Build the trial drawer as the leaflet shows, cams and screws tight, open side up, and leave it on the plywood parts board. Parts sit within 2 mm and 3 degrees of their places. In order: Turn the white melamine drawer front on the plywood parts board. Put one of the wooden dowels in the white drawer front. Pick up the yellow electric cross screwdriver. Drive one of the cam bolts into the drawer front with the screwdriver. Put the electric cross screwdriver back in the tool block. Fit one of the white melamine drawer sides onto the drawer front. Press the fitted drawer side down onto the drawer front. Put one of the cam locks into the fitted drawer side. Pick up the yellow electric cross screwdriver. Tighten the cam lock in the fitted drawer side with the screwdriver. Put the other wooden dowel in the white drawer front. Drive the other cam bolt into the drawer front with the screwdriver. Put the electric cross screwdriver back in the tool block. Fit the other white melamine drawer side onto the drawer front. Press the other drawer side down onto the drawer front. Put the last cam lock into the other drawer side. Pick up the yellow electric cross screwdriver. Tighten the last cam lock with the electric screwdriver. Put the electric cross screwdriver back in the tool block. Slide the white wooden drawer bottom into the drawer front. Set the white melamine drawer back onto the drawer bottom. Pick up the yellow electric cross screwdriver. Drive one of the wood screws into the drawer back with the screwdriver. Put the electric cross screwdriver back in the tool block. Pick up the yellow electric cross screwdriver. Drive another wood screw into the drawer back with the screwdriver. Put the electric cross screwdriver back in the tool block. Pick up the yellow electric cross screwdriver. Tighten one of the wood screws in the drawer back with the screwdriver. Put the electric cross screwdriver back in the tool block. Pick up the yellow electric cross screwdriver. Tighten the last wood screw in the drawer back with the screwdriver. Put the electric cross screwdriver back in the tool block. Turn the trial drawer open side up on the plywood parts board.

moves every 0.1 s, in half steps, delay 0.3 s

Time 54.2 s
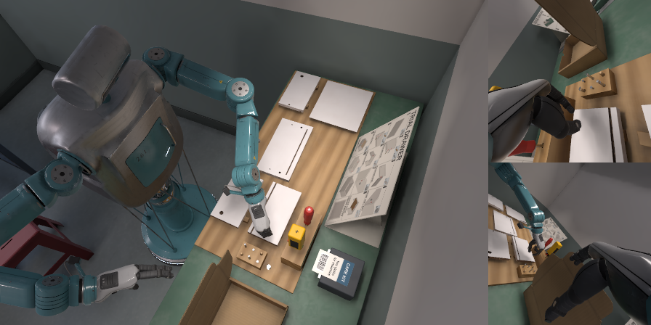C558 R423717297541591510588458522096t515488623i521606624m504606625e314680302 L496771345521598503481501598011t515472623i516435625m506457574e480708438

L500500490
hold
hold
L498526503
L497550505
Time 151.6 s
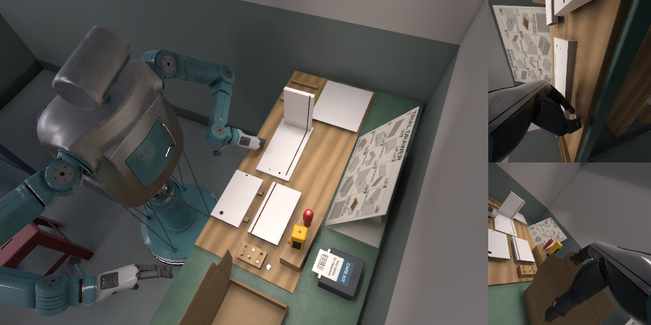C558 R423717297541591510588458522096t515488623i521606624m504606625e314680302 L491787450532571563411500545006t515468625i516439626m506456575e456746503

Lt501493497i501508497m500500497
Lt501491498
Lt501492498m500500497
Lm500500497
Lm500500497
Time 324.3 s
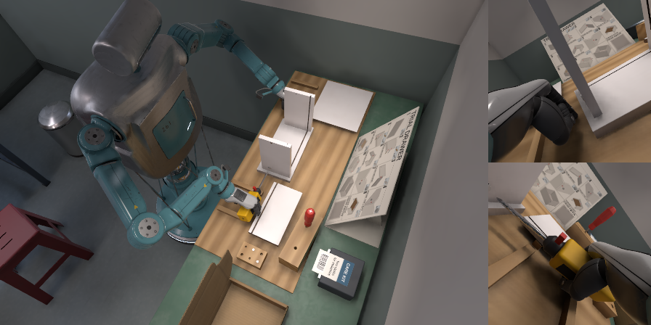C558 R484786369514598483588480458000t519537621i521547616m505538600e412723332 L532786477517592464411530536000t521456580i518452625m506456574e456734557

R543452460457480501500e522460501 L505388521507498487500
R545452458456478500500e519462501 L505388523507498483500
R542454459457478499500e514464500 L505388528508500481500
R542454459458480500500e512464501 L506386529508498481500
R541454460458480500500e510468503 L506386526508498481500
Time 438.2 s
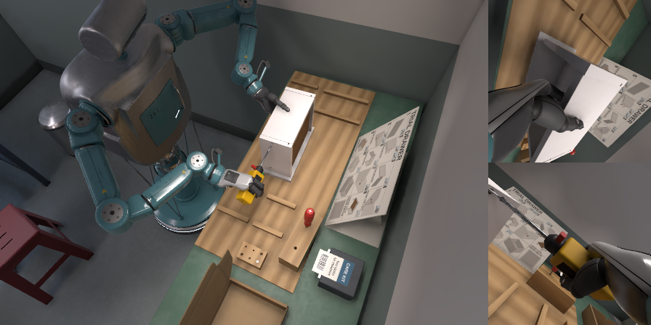C558 R492747368550585482575447461000t520542620i522550614m505538601e392713340 L520738444566486426485401506009t518471627i521446623m502447620e485701546

hold
hold
R505498521
hold
hold
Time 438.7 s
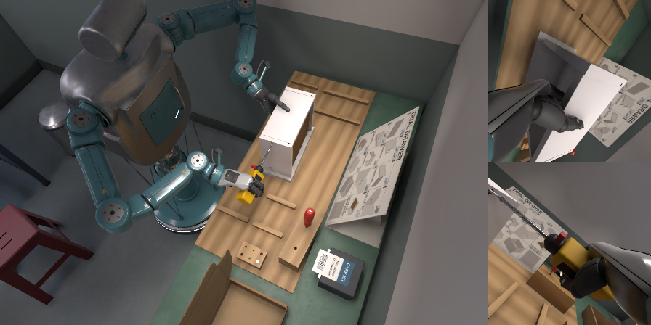C558 R492747368550585482575447461000t520542620i522550614m505538601e392713340 L520738444566486426485401506009t518471627i521446623m502447620e485701546

hold
hold
hold
L493496490
R506496519
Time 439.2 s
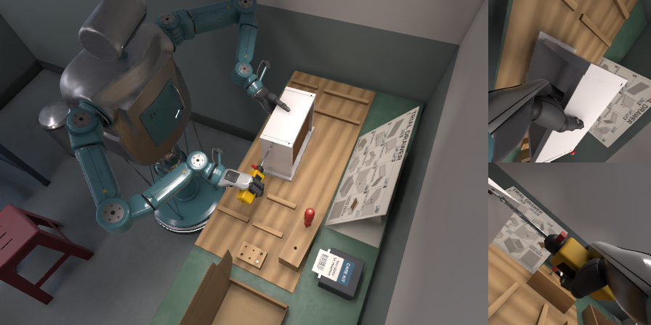C558 R492747369550585482575447461000t520542620i522550614m505538601e392713341 L520738444566486426485401506009t519471627i521446623m502447620e485701546

R505496521
hold
hold
hold
hold
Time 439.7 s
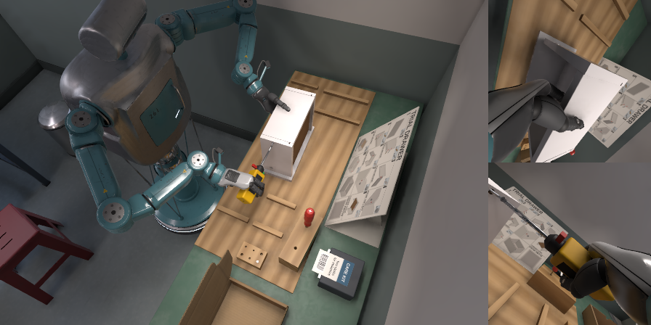C558 R492747369550585482575447461000t520542620i522550614m505538601e392713341 L520738444566486426486401506009t519471627i521446623m502447620e485701547

R506496519
hold
R503496520
R503496520
hold
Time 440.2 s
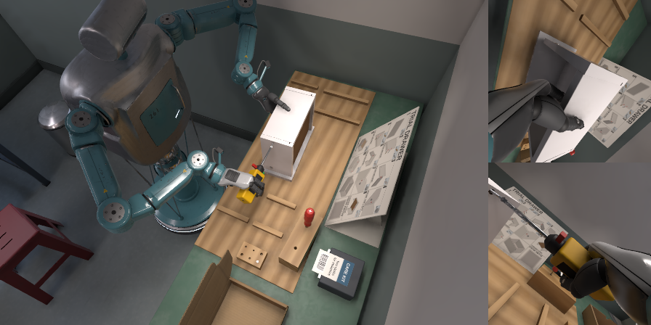C558 R492747369550585482575447461000t520542620i522550614m505538601e393714341 L520738444566486427486401506009t519471627i521446623m502447620e485701547

R505496521
hold
hold
hold
hold
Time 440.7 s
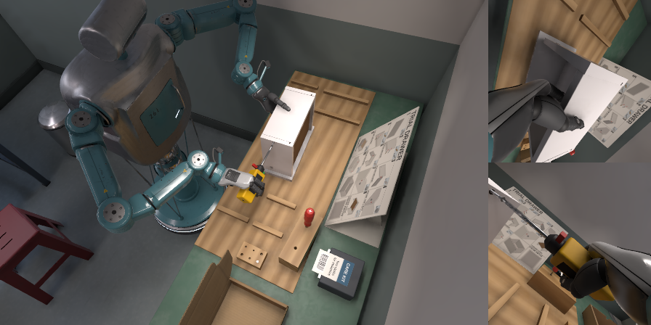C558 R492747369550585482575447461000t520542620i522550614m505538601e393714341 L520738444566486427486401506009t519471627i521446623m502447620e485701547

R505496521
hold
hold
hold
hold
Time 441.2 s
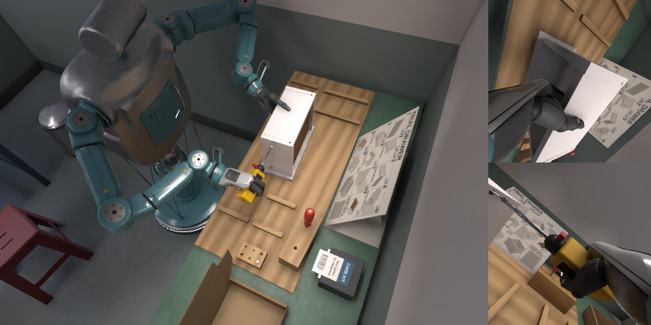C558 R493747369550585482575447461000t520542620i522550614m505538601e393714341 L520738445566486427486401506009t520471627i521446623m502447620e485701547

R504496522
hold
hold
hold
R505496521
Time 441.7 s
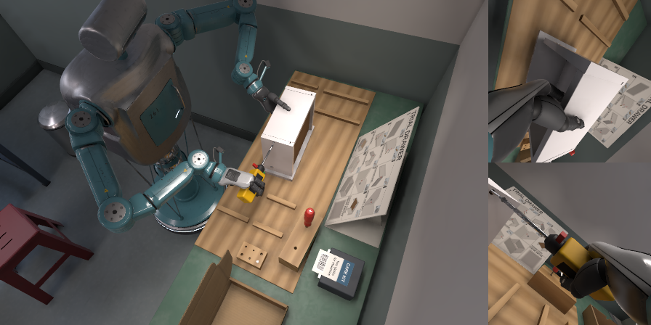C558 R493747369550585482575447460000t520542620i522550614m505538601e393714341 L520738445567486427486401506009t520471627i521446623m502447620e485701547

hold
hold
R504496522
hold
hold
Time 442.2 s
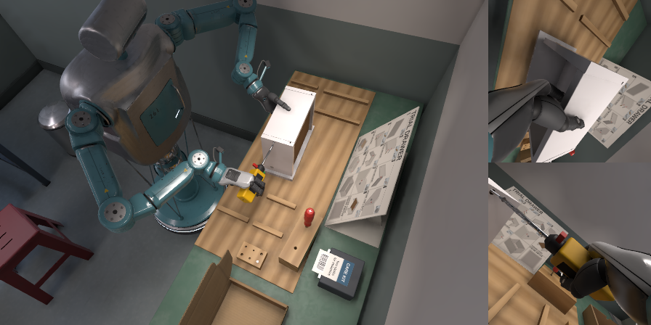C558 R493747370550585482575447460000t520542620i522550614m505538601e393714341 L520738445567486427486401506009t520471627i521446623m502447620e485701547

hold
R507496522
hold
hold
R504494522
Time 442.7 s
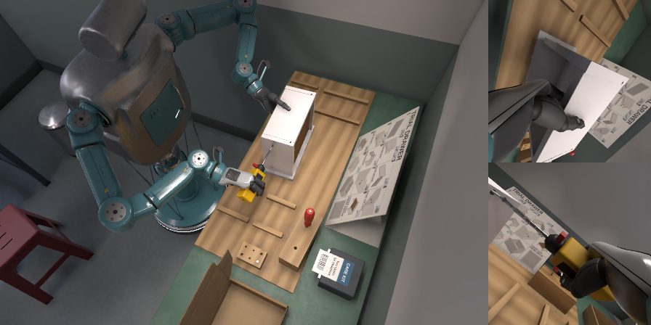C558 R493747370550585482575447460000t520542620i522550614m505538600e393714341 L520738445567486427486401506009t520471627i521447623m502447620e485701547

hold
hold
R504496522
hold
R505496523
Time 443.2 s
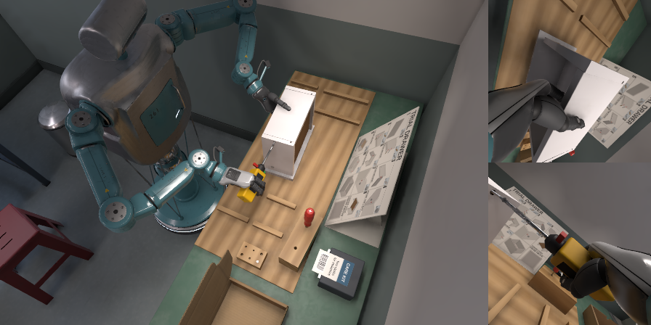C558 R493747370550585482575447460000t520542620i522550614m505538600e394714341 L520738445567486427486401506009t521471627i521447623m502447620e485701547

hold
hold
hold
hold
hold
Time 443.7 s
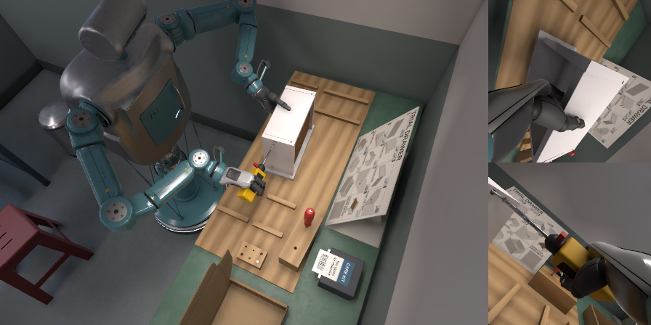C558 R493747370550585482575447460000t520542620i522550614m505538600e394714342 L520738445567486427486401505009t521471627i521447623m502447620e485701547

R505496521
R505496521
hold
hold
hold
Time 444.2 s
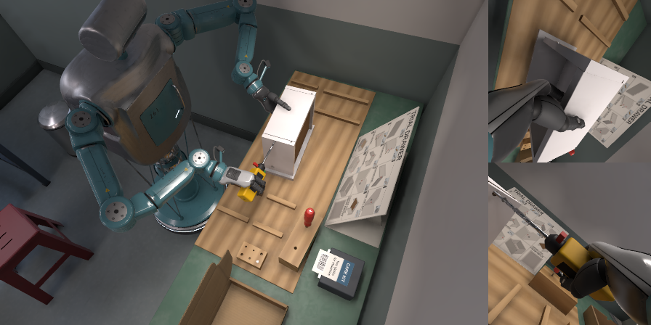C558 R493747371550585482575447461000t520542620i522550614m505538600e394714342 L520738445567486427486401506009t521471627i521447623m502448620e485701547

R503496520
hold
hold
R503496520 L489498485
hold
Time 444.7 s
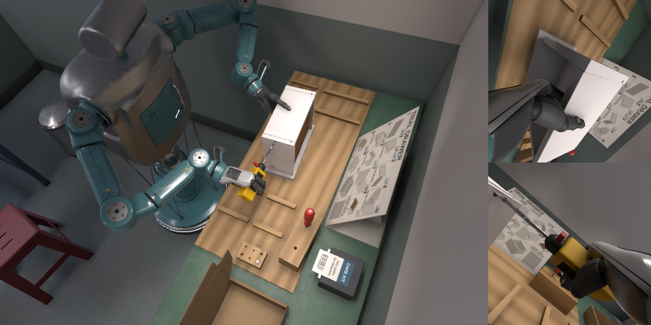C558 R493747371550585482575447461000t520542620i522550614m505538600e394714342 L520738445567486427486401506009t521471627i521447623m502448620e485701547

hold
R506496519
hold
hold
R503494520
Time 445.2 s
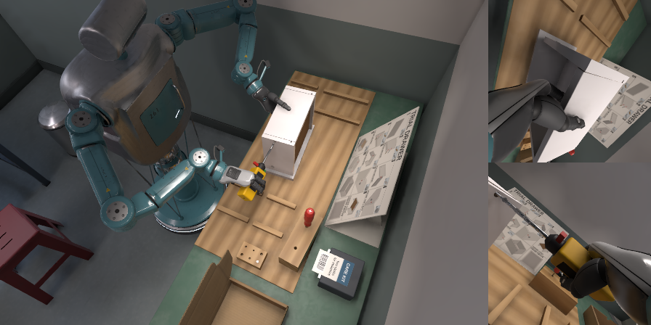C558 R493747371550584482575447461000t520542620i522550614m505538600e394714342 L520738445567486427486401506009t521471627i521447623m502448620e485701547

Re517492507
hold
hold
hold
R504496518
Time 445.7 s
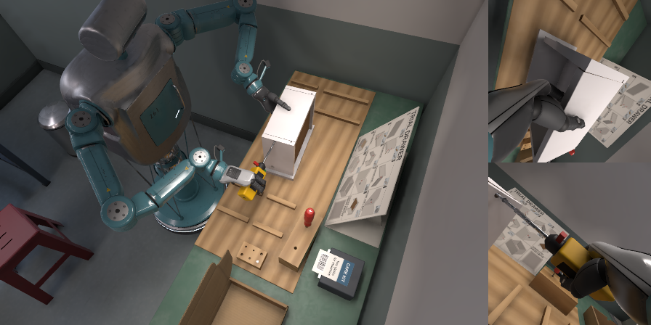C558 R493747371550584481575447461000t520542620i522550614m505538600e395714342 L520738445567486427486401506009t521471627i521447623m502448620e485701547

hold
R504496518
hold
hold
R503496520
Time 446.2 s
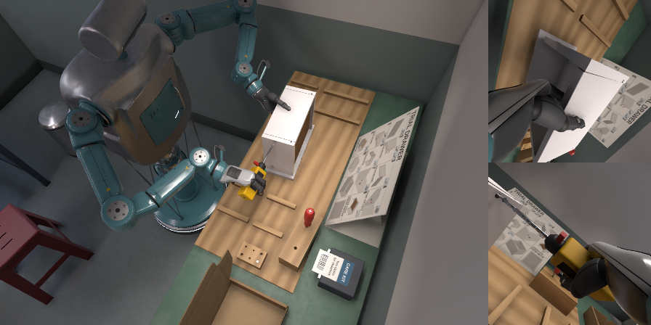C558 R494747372550584481575447461000t520542620i522550614m505538600e395714342 L520738444567486427486401506009t521471627i521447623m502448620e485701547

hold
hold
hold
hold
R504496518
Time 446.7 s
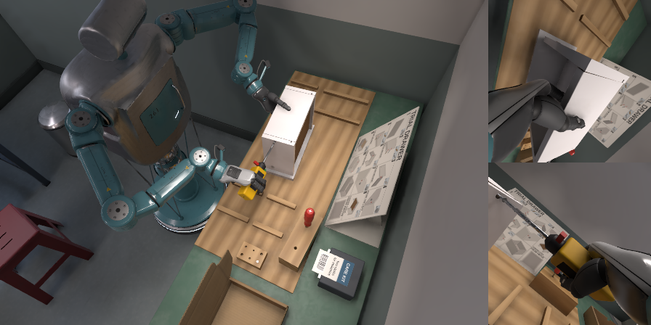C558 R494747372550584481575447461000t520542620i522550614m505538600e395714342 L520738444567486427486401506009t521471627i521447623m502448620e485701547

hold
hold
hold
R504496518
hold
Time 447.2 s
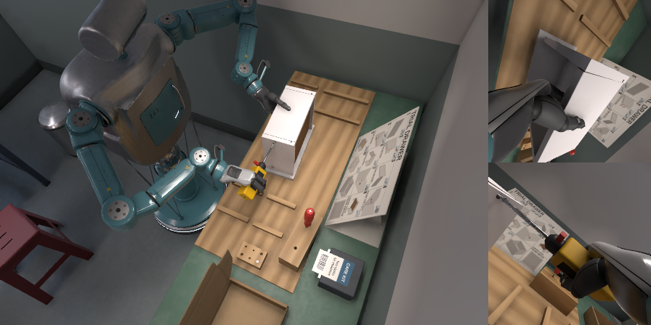C558 R494747372550584481575447461000t520542620i522550614m505538600e395714342 L520738444567486427486401506009t521471627i521447623m502448620e485701547

R503496520
hold
hold
hold
hold
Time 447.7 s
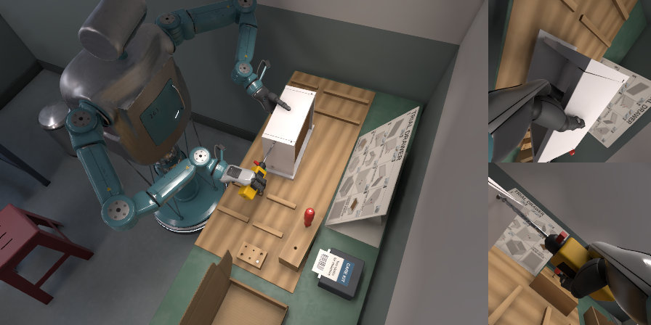C558 R494747372550584481575447461000t520542620i522550614m505538600e395714342 L520738444567486427486401506009t521471627i521447623m502448620e485701547

hold
hold
L491500489
hold
hold
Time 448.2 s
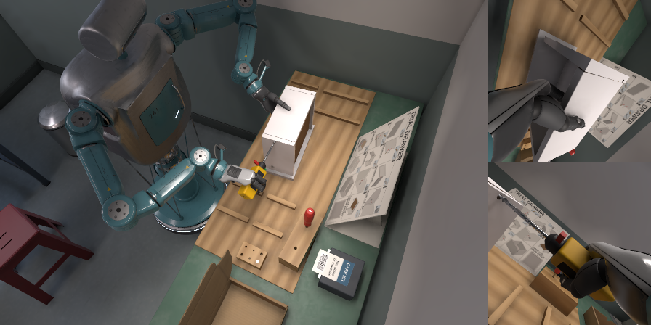C558 R494747372550584481575447461000t520542620i522550614m505538600e395714342 L520738444567486427486401505009t521471627i521447623m502448620e485701547

hold
hold
hold
hold
hold
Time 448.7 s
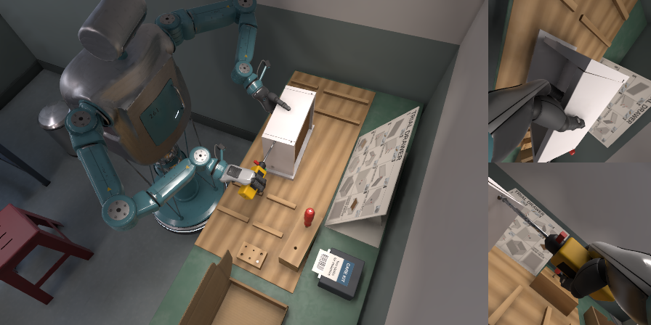C558 R494747372550584481575447461000t520542620i522550614m505538600e396714342 L520738445566486427486401506009t521471627i521447623m502448620e485701547

hold
hold
hold
hold
hold
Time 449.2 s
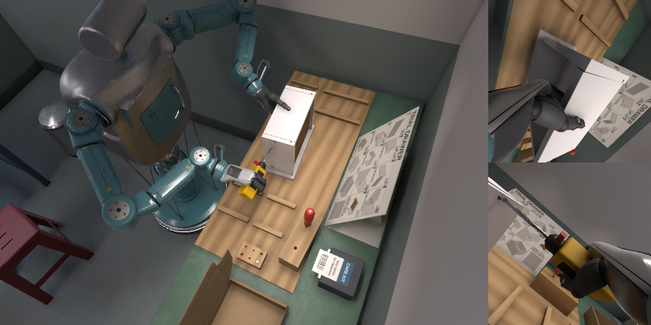C558 R494747372550584481575447461000t520542620i522550614m505538600e396714342 L520738445566486427486401506009t521471627i521447623m502448620e485701547

hold
L492498487
R506496516
R507494517498496503500
R509494519 L490500486
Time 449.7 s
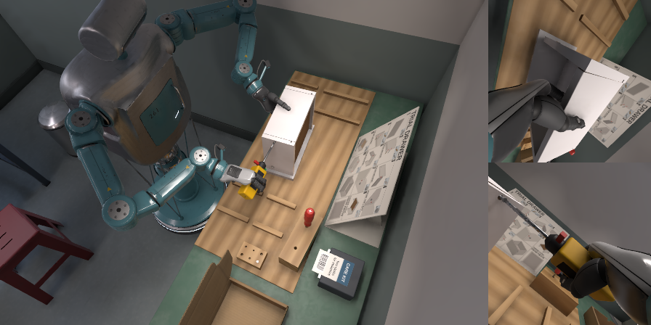C558 R494747372550584481575447461000t520542620i522550614m505538600e396714342 L520738445566486427486401506009t521471627i521447623m502448620e485701547

R509494519498496503500
R509494519
R509494519498496503500 L489498485
R509494519498494503500
R509494519
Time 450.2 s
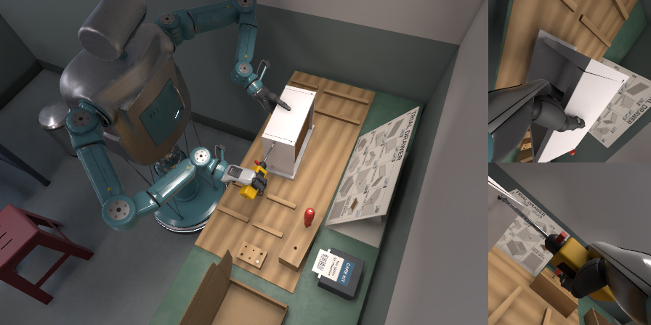C558 R495747372551584481576446462000t520542620i522550614m505538600e396714342 L520738444567486427486401505009t521471627i521447623m502448620e485701547

R509494519498496506500
R509494519498496506500
R509494519498496503500
R509494519498496503500
R506496519
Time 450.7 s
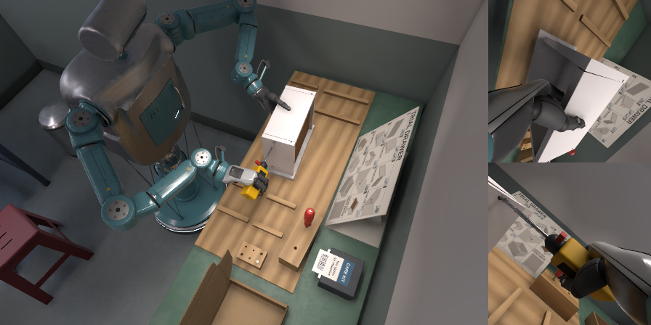C558 R496746372551584482577446465000t520542620i522550614m505538600e396713342 L520738444567486427486401505009t521471627i521447623m502448620e485701546

hold
hold
hold
hold
hold
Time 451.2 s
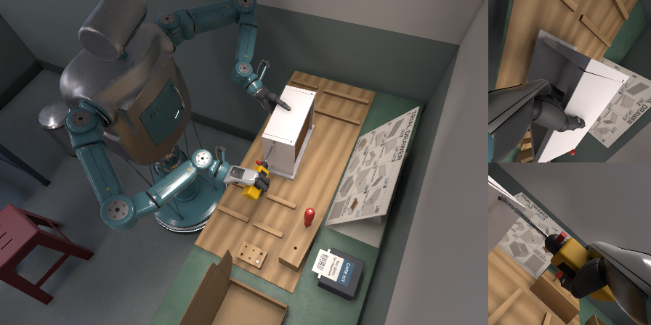C558 R497746372551584483578447467000t520542620i522550614m505538600e395713342 L520738444567486427486401505009t521471627i521447623m502448620e485701546

R505496521
hold
hold
hold
hold
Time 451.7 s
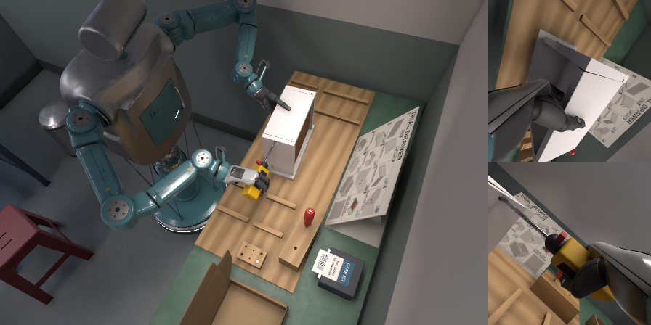C558 R497746372551584483578447467000t520542620i522550614m505538600e396713342 L520738444566486427486401505009t521471627i521447623m502448620e485701546

hold
hold
hold
hold
R505496521
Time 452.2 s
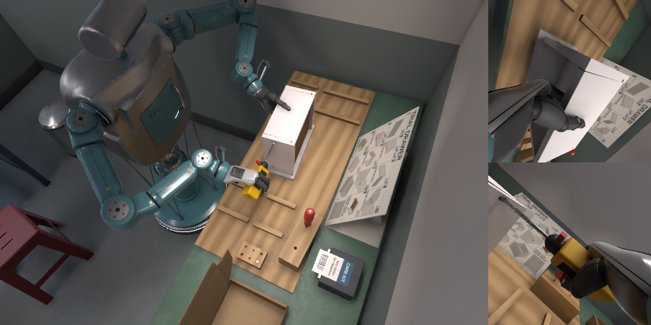C558 R497746372551584483578446467000t520542620i522550614m505538601e396713342 L520738444566486427486401505009t522471627i521447623m502448620e485701546

hold
L489500485
hold
hold
hold
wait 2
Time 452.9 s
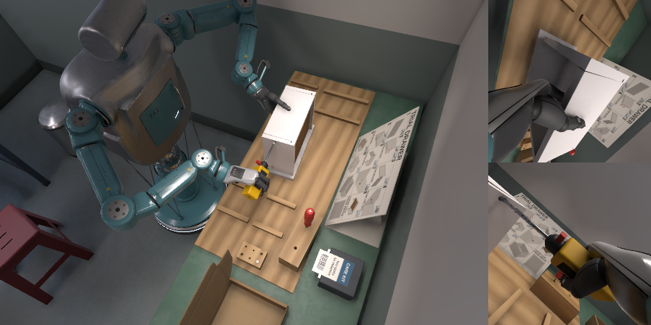C558 R497746372551584483578446467000t519542620i522550614m505538601e396713342 L520738444567486427486401505009t522471627i521447623m502448619e485701546

R504496522
hold
hold
hold
R507496522
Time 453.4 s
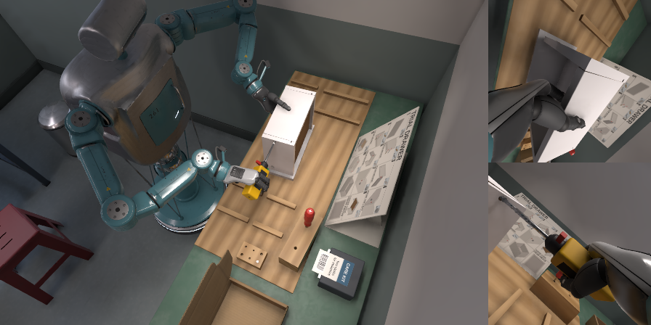C558 R497746372551584483577446467000t519542620i522550614m505538600e396713342 L520738444567486427486401505009t522471627i521447623m502448619e485701546

hold
R505496523
hold
hold
hold
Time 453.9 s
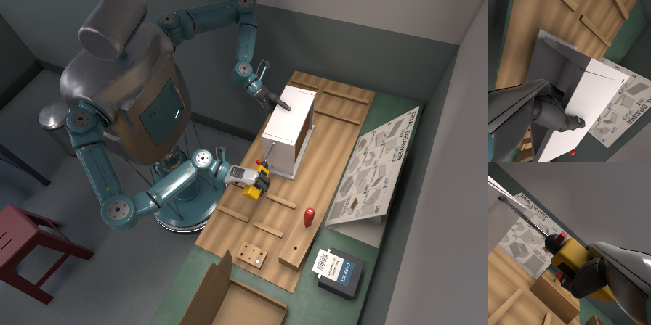C558 R497746372551584483577446467000t519542620i522550614m505538601e396713342 L520738444567486427486401505009t522471627i521447623m502448619e485701546

hold
hold
hold
hold
hold
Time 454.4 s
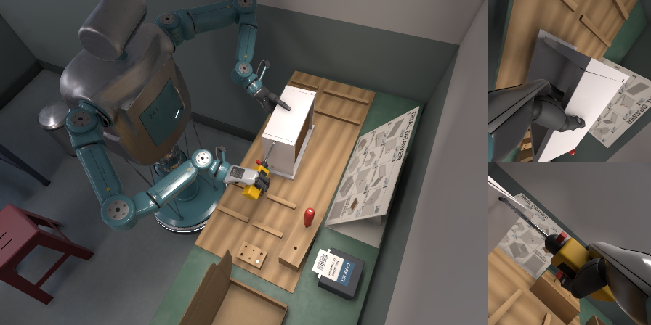C558 R497746372551584483577446467000t519542620i522550614m505538601e396713342 L520738444567486427486401505009t522471627i521447623m502448619e485701546

L490500483
hold
L489502485
hold
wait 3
R505498523
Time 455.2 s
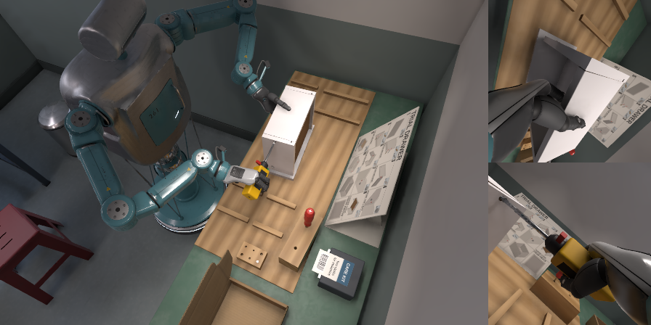C558 R497746372551584483577446467000t519542620i522550614m505538600e396713342 L520738444566486427485401505009t522471627i521447623m502448619e485701546

hold
hold
hold
R507496525
hold
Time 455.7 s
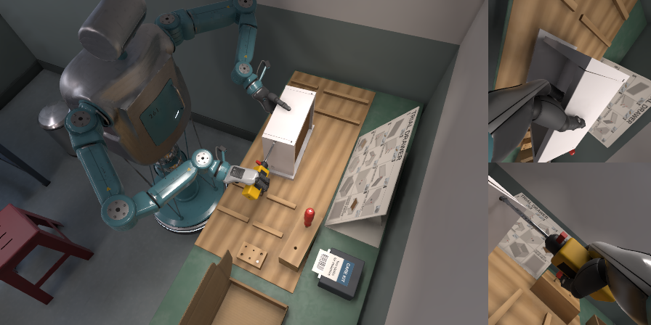C558 R497746372551584483577446467000t519542620i522550614m505538600e396713342 L520738444566486427485401505009t522471627i521447623m502448619e485701546

hold
hold
hold
hold
hold
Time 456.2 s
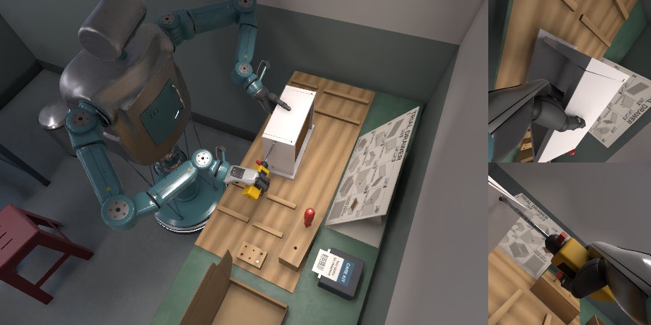C558 R497746372551584483577446467000t519542620i522550614m505538601e396713342 L520738444567486427485401505009t522471627i521447623m502448619e485701546

hold
hold
hold
hold
hold
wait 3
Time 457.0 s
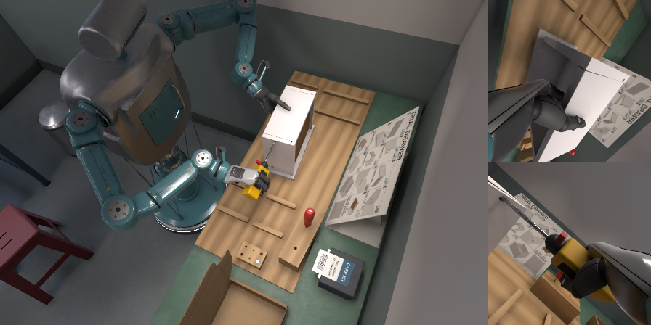C558 R497746372551584483577446467000t519542620i522550614m505538601e396713342 L520738444567486427485401505009t522471627i521447623m502448619e485701546

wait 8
R507496525
hold
hold
R506496526
hold
